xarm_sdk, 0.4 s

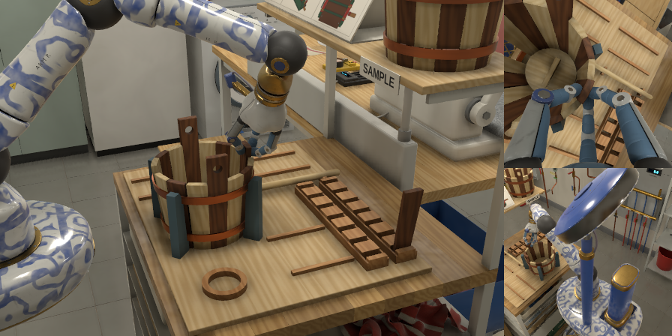R 555 3 1065, -8 48 -87, 100 1 -9, 5, tips 0 -19 146, 6 4 145, -5 4 146. Base. Camera 171 -1031 1565, 31 84 -44, 93 -36 -2
arm.set_servo_cartesian([554.8, 3.1, 1064.8, -174.4, -28.6, 88.0])
arm.set_gripper_position(32)
arm.move_thumb(0.0, -18.6, 146.0)
arm.move_index(5.8, 4.2, 145.2)
arm.move_middle(-5.1, 3.5, 145.5)
base.move(0.0, 0.0, 0.0)

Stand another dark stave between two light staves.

arm.set_servo_cartesian([554.3, 2.9, 1045.6, -173.4, -28.4, 87.5])
arm.set_gripper_position(29)
arm.move_thumb(0.0, -2.8, 138.3)
arm.move_index(-11.6, -6.5, 132.8)
arm.move_middle(13.0, -7.4, 131.7)
base.move(0.0, 0.1, 0.0)
